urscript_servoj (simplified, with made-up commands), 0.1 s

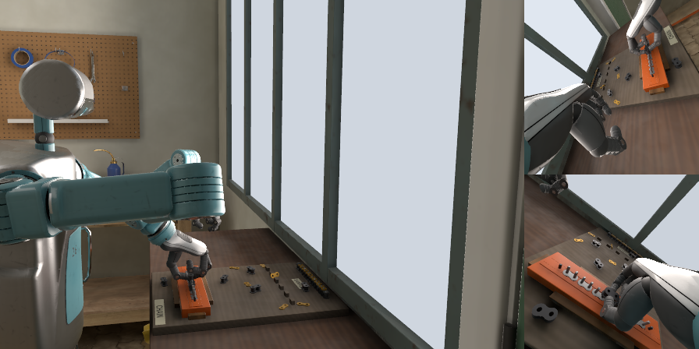R joints 108 15 -107 133 47 -89 127, 402 -1 48, 4 15 -99, 100 -2 4, 1, tips 18 34 107, 19 56 108, 6 44 67. L joints 49 53 -19 119 81 -88 -10, 466 240 102, 0 0 -100, -57 82 0, 15, tips 17 -25 106, 17 -68 108, 6 -43 74. Torso joints 233. Base. Camera 310 -1067 445, 24 96 -13, 97 -24 1
right: servoj([1.8920, 0.2677, -1.8610, 2.3176, 0.8258, -1.5564, 2.2123])
right: rq_move(252)
right: set_thumb([0.018, 0.034, 0.107])
right: set_index([0.019, 0.056, 0.108])
right: set_middle([0.006, 0.044, 0.067])
left: servoj([0.8602, 0.9174, -0.3394, 2.0829, 1.4106, -1.5335, -0.1715])
left: rq_move(215)
left: set_thumb([0.017, -0.025, 0.106])
left: set_index([0.017, -0.068, 0.108])
left: set_middle([0.006, -0.043, 0.074])
set_torso([0.233])
set_base([0.000, 0.000, 0.0000])

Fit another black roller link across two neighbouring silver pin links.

right: servoj([1.8782, 0.2639, -1.8736, 2.3126, 0.8066, -1.5556, 2.2173])
right: rq_move(255)
right: set_thumb([0.018, 0.035, 0.106])
right: set_index([0.020, 0.052, 0.106])
left: rq_move(214)
left: set_middle([0.006, -0.043, 0.075])
